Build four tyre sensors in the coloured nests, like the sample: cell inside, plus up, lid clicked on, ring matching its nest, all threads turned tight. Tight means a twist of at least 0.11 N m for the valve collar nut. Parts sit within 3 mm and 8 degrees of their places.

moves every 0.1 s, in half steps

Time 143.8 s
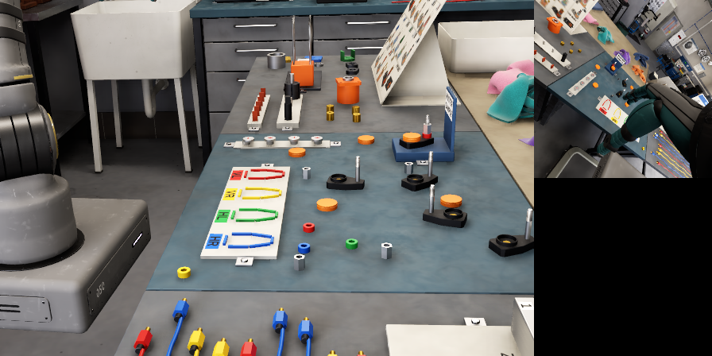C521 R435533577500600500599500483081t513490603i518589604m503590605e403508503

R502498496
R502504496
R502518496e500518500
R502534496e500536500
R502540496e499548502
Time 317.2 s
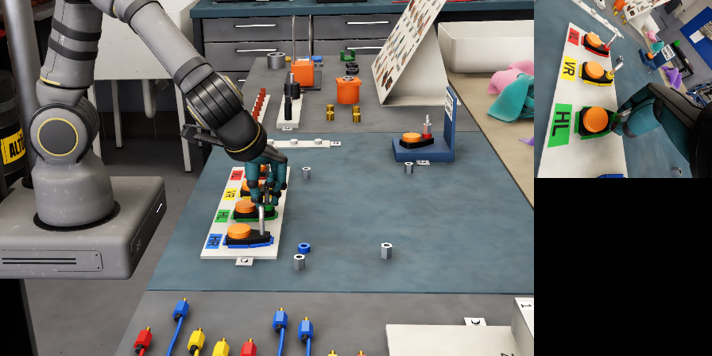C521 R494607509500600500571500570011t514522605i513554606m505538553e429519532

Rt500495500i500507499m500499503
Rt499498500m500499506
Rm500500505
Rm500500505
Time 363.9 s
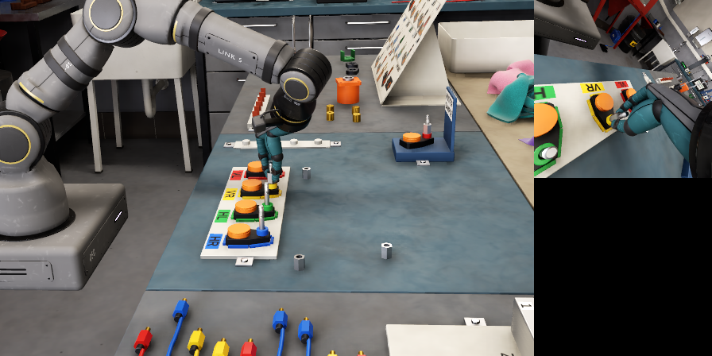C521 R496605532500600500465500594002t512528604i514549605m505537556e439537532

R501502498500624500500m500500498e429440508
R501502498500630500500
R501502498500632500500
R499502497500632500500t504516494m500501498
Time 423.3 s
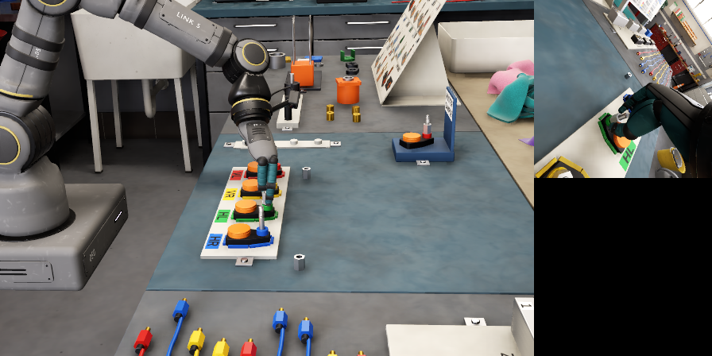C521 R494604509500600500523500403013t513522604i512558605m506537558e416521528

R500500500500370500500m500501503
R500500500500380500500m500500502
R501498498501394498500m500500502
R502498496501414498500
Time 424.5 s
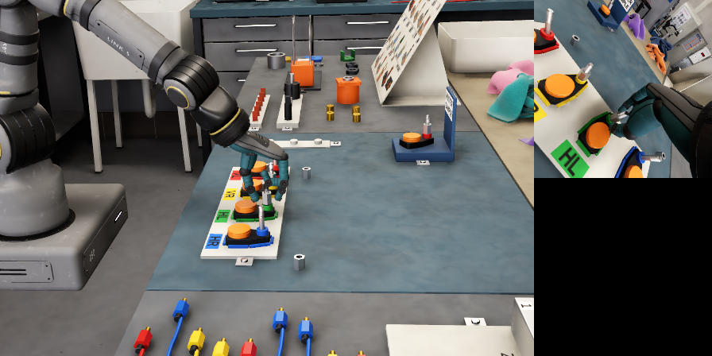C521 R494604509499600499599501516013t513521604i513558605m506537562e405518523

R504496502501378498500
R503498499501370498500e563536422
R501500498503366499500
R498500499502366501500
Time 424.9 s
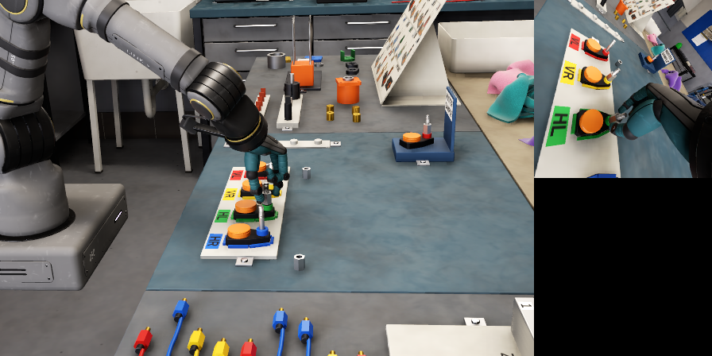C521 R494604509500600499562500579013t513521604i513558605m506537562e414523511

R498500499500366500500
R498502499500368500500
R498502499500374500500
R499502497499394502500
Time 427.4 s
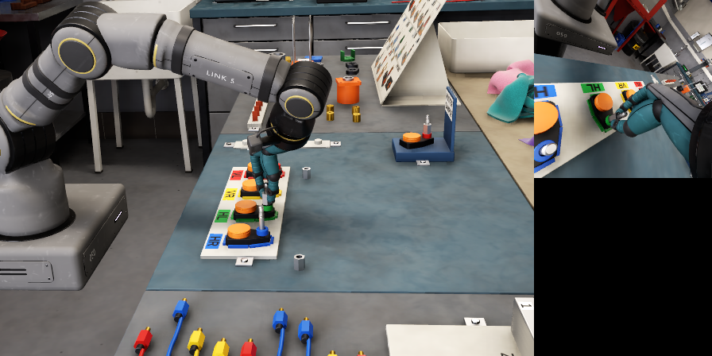C521 R494604509500600500458500591003t513527604i515548605m506537558e434540502

R501504498500590500500t502515495m500500497
R501502498500614500500
R501502498500628500500
R501502498500634500500m500500498
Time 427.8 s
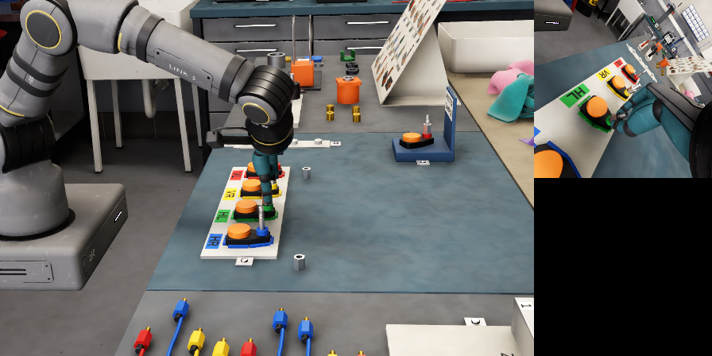C521 R494604509500600500516500599003t512527604i513548605m506537555e423530504

R499502497500636500500
R499502497500636500500
R499504497500636500500m500501499
R499504497500628500500
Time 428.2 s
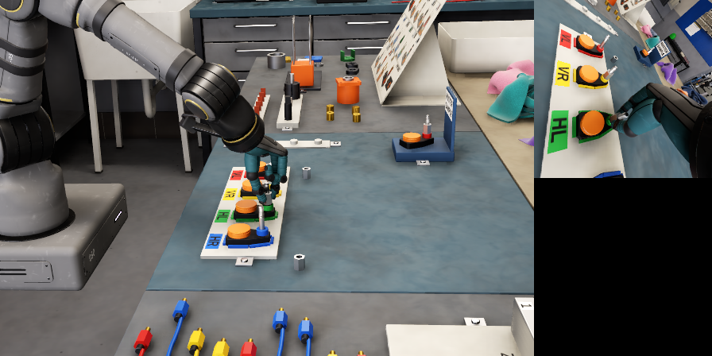C521 R494604509500600499582501557003t512527604i513548605m506537554e410521516

R497504496500616500500
R497502496501600498500
R498502499501582498500
R500502500501566498500
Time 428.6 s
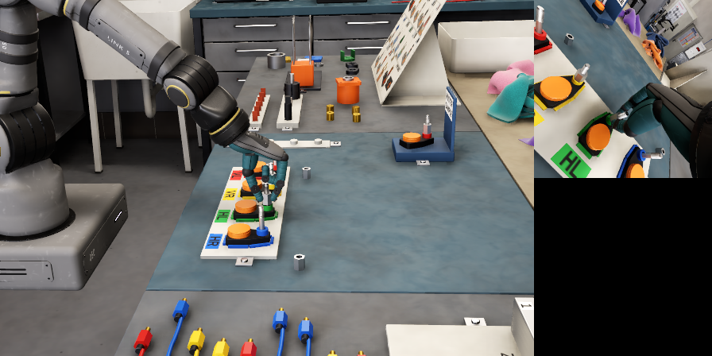C521 R494604509499600500600501498003t512528604i513549605m506538553e403518525

R500504500500554500500
R500502500500550500500
R500504500498550499500
R499504502500558500500
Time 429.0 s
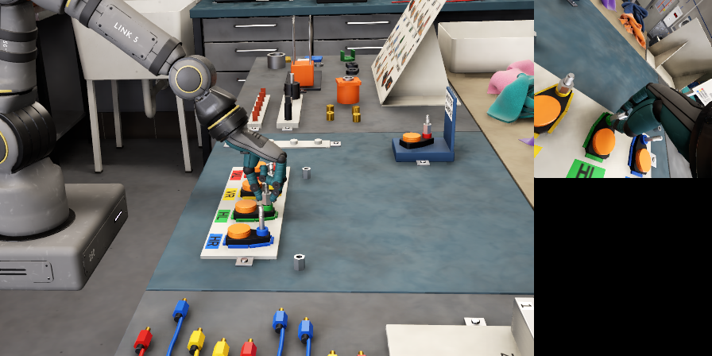C521 R494604509500600500594501467003t512528604i513549605m506538553e402518527

R500504500500574500500
R501502498498594499500
R501502498497612501500
R501502498496626500500
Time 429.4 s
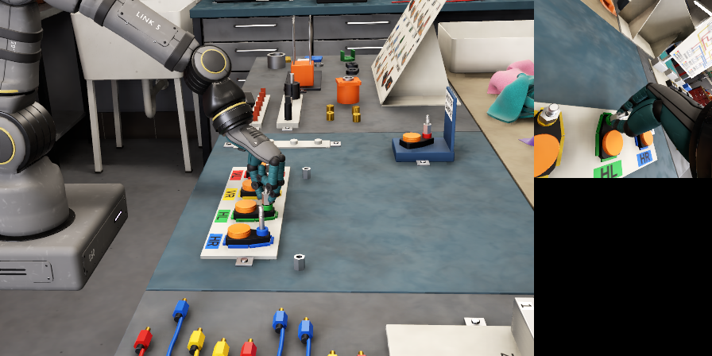C521 R494604509499600501567501426003t512528604i513549605m506538553e407518528

R501502498498632499500
R500502500498634499500
R500504500497632501500
R499504502499622502500
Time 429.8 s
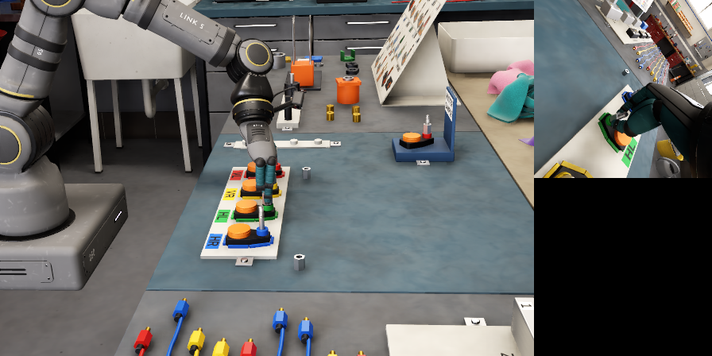C521 R494604509501600501496501400003t512528604i513549605m506538553e421524528

R499504502499600502500
R499502502499572502500
R499502502499540502500t504515495
hold
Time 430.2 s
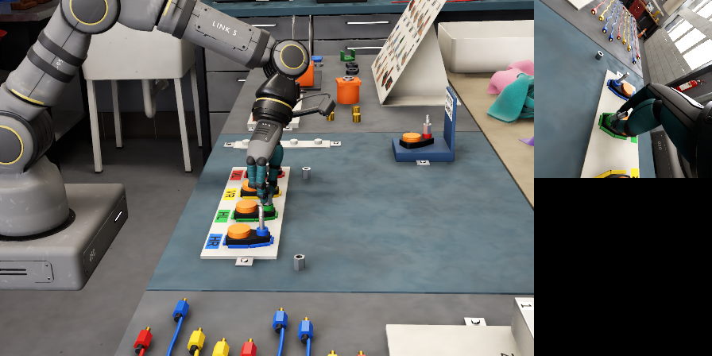C521 R494604509500600500450500414003t513528604i513549605m506538553e431530528

hold
hold
R501500498t501512496i502488496
R501498498t501505499i501495499
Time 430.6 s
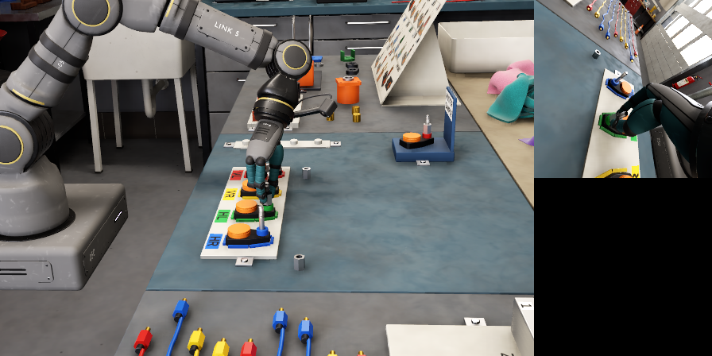C521 R494604509500600500448500415003t514528604i513549605m506538553e432530528

R501498498500498500500t500499500i500501500
R500498500500494500500t500499500
R500500500500476500500t500498500i500502500
R501500498500454500500t500498500i500502500
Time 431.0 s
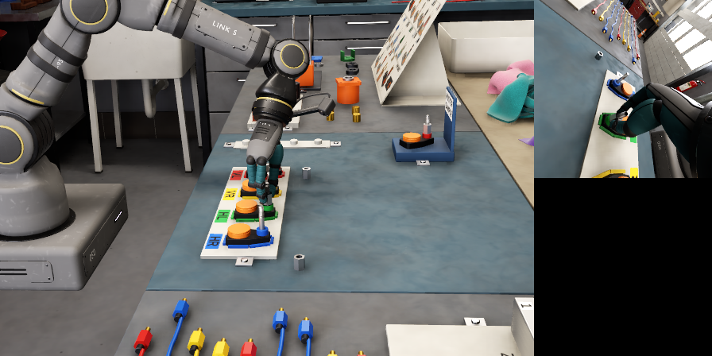C521 R494604509500600500455500411007t514525604i513551606m506538553e431530529

R501500498500422500500t500495500i499506500m500500501
R501498498500396500500m500498503
R501498498500378500500m500497505
R500498500500370500500t499499500i500502500m500500504
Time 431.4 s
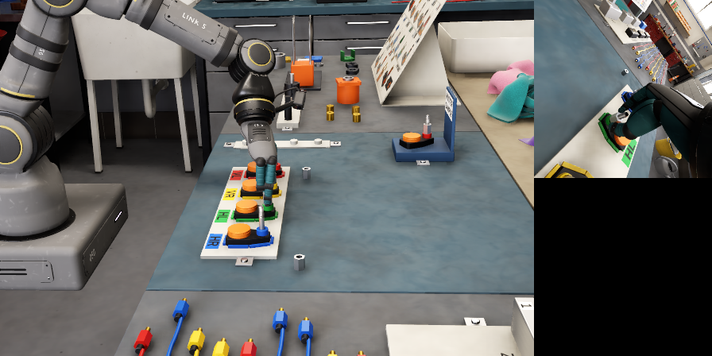C521 R494604509500600500514500401013t513521604i512557606m506536557e420523529

R500498500500368500500m500500503
R500498500500370500500m500500503
R500498500500380500500
R501500498501394498500
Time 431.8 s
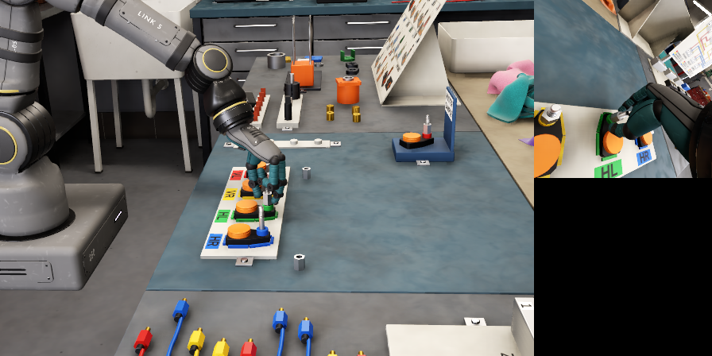C521 R494604509499600500578501437013t513521604i513558606m506536560e406518528

R502498496501414498500m499500502
R504498495501432498500
R504498497501444498500
R504498497501450498500m500501501
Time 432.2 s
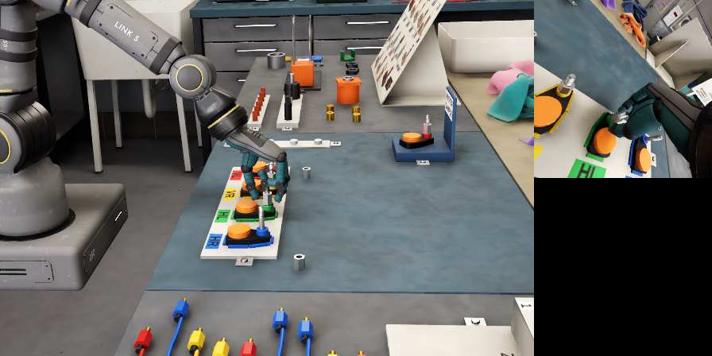C521 R494604509499600500596501474013t513521604i513558606m505536562e402517527

R502498496500448500500
R501500498500444500500
R502500501500428500500
R504498502501412498500
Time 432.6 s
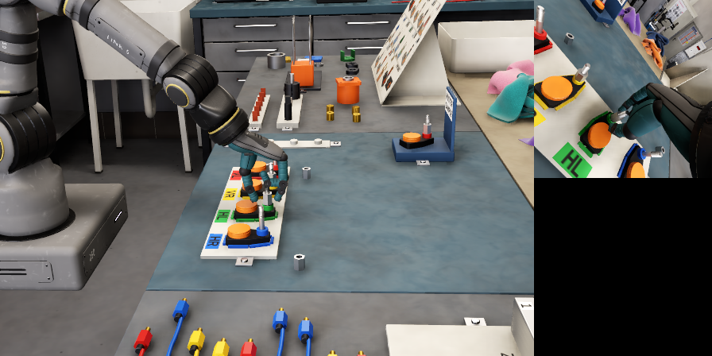C521 R494604509498600499600502509014t513521604i513558606m505536562e404518525

R504498502501392498500
R504498500501378498500
R503498499501368498500e565536425
R500500500503366499500
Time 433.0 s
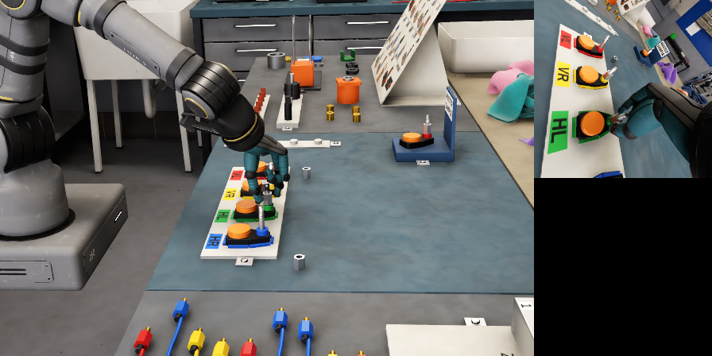C521 R494604509500600499569501572014t513521604i513558606m505536562e412521516

R498500499502366501500
R498500499502366501500
R499502497500368500500
R499502497500376500500
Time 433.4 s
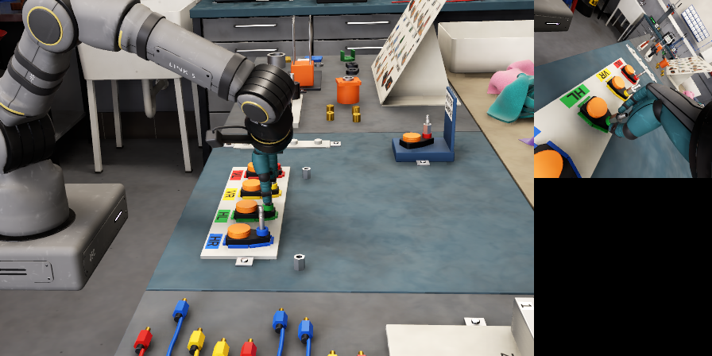C521 R494604509501600500497500600014t513521604i513558606m505536562e425531505

R498502499499394502500
R500500500499418502500
R500500500499450502500
R500500500
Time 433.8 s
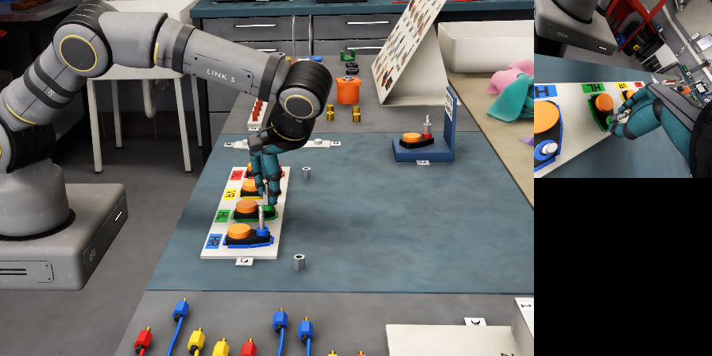C521 R494604509500600500453500588014t513521604i513558606m505536562e434540504

hold
hold
hold
Rt500505500i500494500
hold
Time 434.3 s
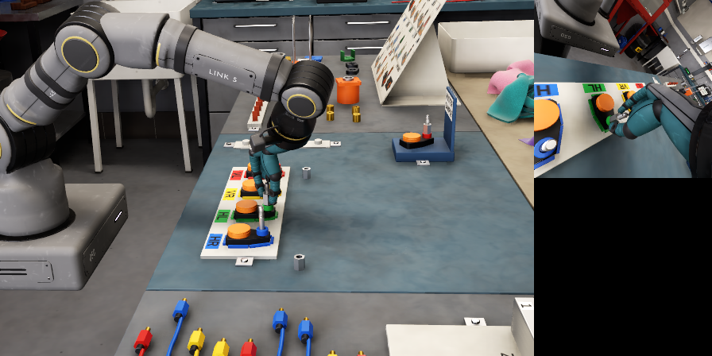C521 R494604509500600500452500588010t513523604i513555606m505536562e435540504

Ri500493500
Rt500504500i501493500
Rt500504500i501493500
Rt500501500i500497499
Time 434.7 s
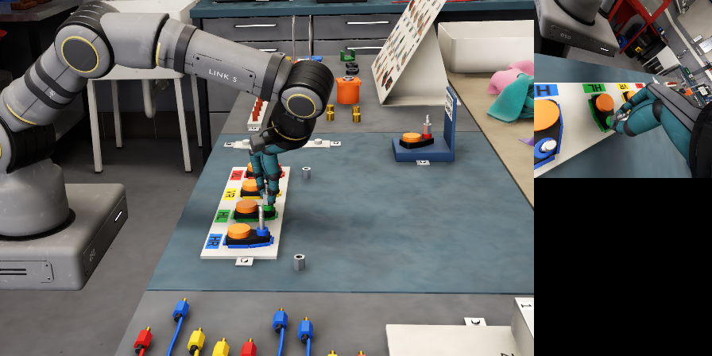C521 R494604509500600500452500588005t513526605i513550607m505536562e435540504

Rt500506498i501492497m500500499
Rt501512496i502487495m500500497
Rt502517494i503483493
Ri503484493m500500497
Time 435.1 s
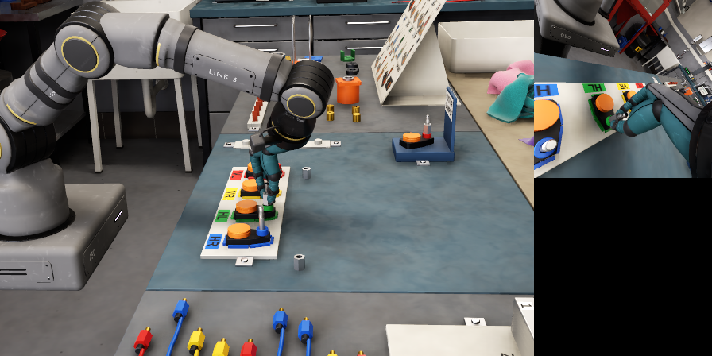C521 R494604509500600500452500588003t513527604i513548606m505537560e435540504

R500500500500510500500i503483493m500500497
R500504500500530500500
R501504498500560500500m500500497
R501504498500588500500
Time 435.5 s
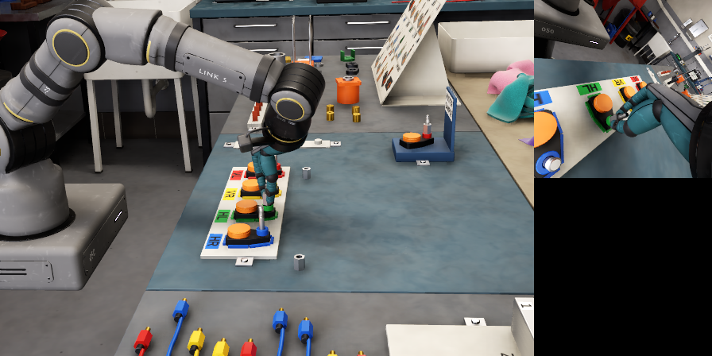C521 R494604509500600500472500596003t513527604i513548605m505537556e433538503

R501502498500610500500
R501502498500622500500m500500498
R501502498500628500500
R501502498501630498500
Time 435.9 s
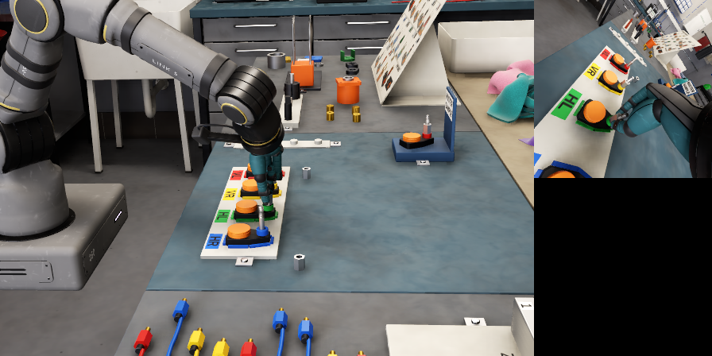C521 R494604509500600499542501591003t512527604i514547605m505537554e421528507

R499502497501632498500m500501498
R499502497500632500500
R497502496500628500500
R497504496500620500500
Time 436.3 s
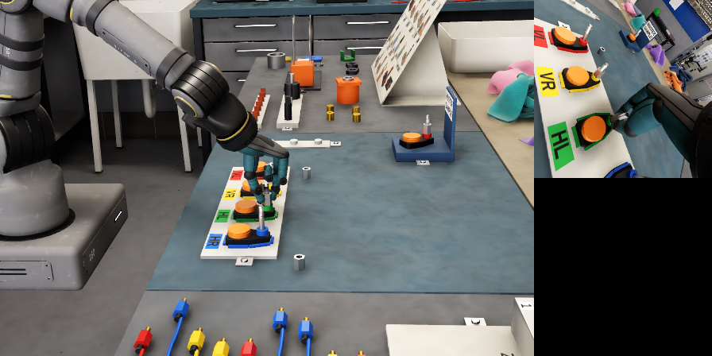C521 R494605509499600500593501536003t512527604i514548606m505538553e409520518

R499504497500604500500
R498502499500584500500
R498502499499568497500
R498502499499554497500
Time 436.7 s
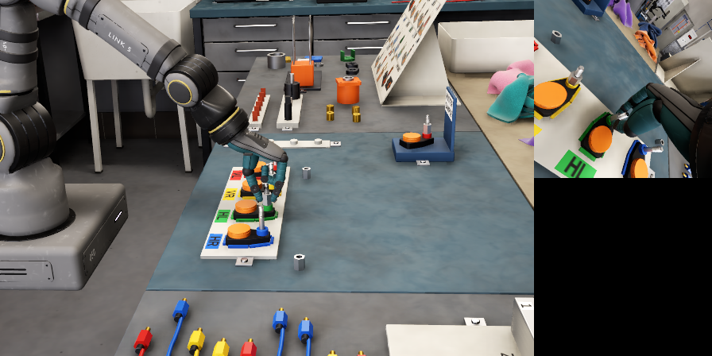C521 R494605509500600500599500487003t512528604i514548606m505538553e403518525

R500502500500548500500
R499504502500548500500t504516495
R499504502499554502500
R497504501499564502500
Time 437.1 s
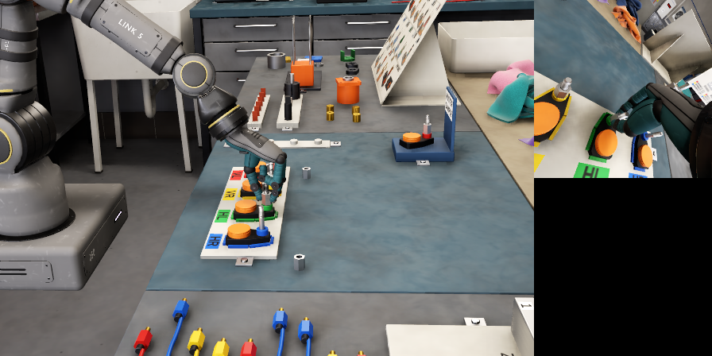C521 R494605509500600501591501459003t512528604i514549606m505538553e403517527

R499504497499580502500
R499502497498600499500
R501502498498618499500
R500502500496626498500
